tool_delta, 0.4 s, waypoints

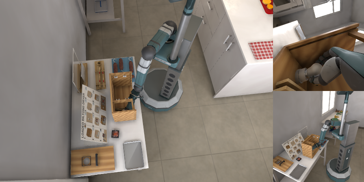R -81 1569 489, -57 74 -36, -7 -48 -87, 40, tips 15 15 124, 21 70 126, 4 70 126. Base. Camera 2426, 1 92 40, 100 -1 0

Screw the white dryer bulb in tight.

R497499500512547566481t501522496i499487497m500491497 B500500499
